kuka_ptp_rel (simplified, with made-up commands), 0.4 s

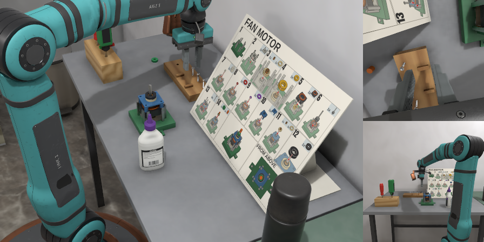R joints -9 -8 111 0 78 -64, 561 85 133, -1 0 -100, -96 28 1, 28. Camera -248 -828 889, 50 60 -62, 77 -64 0

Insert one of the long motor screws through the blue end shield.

PTP_REL {A1 0.43, A2 3.65, A3 0.47, A4 -0.01, A5 -4.18, A6 -0.45}
